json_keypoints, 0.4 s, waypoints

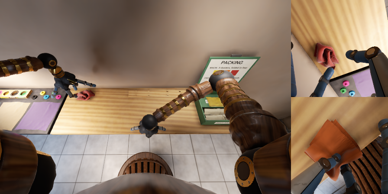R 376 -19 26, 17 0 -99, -99 0 -17, 0, tips 0 -9 182, 123 0 174, 0 10 184, -124 0 174. L 601 524 197, 0 0 -100, -94 -34 0, 49, tips 0 35 179, 145 0 159, 0 -34 179, -144 0 160. Base. Head 0 56. Camera 108 3 872, 56 0 -83, 0 -100 0
{"right": {"points": [354.9, -19.1, 143.8, 385.4, -19.5, 27.3, 365.7, -19.4, 23.9], "thumb": [0.0, -8.7, 182.5], "index": [123.1, 0.0, 173.9], "middle": [-0.1, 10.4, 183.7], "ring": [-123.6, 0.4, 173.5]}, "left": {"points": [600.7, 524.6, 317.1, 568.5, 512.3, 197.0, 633.7, 536.0, 197.2], "thumb": [0.0, 34.6, 178.9], "index": [144.8, 0.0, 158.8], "middle": [0.2, -34.3, 178.8], "ring": [-143.6, 0.0, 159.7]}, "base": [0.0, 0.0, 0.000], "head": [-0.001, 0.978]}

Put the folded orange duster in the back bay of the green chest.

{"right": {"points": [357.8, -18.2, 157.2, 390.1, -18.8, 41.2, 370.5, -18.7, 37.5], "thumb": [0.0, 13.8, 169.6], "index": [115.4, 0.0, 177.5], "middle": [-0.1, -21.4, 164.7], "ring": [-116.4, 0.4, 176.6]}, "left": {"points": [600.6, 524.8, 317.1, 568.3, 512.5, 197.0, 633.7, 536.2, 197.1], "thumb": [0.0, 33.8, 178.9], "index": [145.6, 0.0, 158.4], "middle": [0.2, -33.7, 178.8], "ring": [-146.3, 0.0, 156.9]}, "base": [0.1, 0.0, 0.000]}
